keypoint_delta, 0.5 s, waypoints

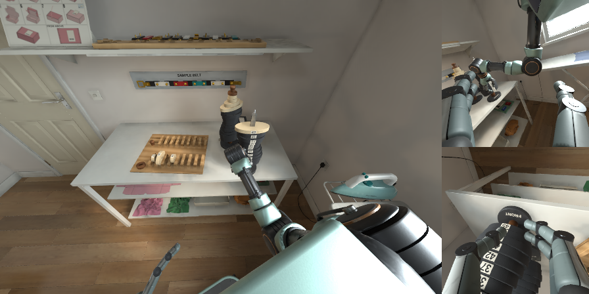R 118 633 507, 26 88 40, -95 31 -6, 29, tips 0 -24 145, 12 23 147, -12 23 147. L -79 475 39, 82 -5 56, 54 40 -75, 126, tips 0 75 145, 12 -74 147, -12 -74 147. Base. Head -26 43. Camera 784, 0 68 73, 100 0 0

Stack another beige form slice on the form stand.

R387495575446545389435516420t500500500i500500500m500500500 L500500500 B500500500
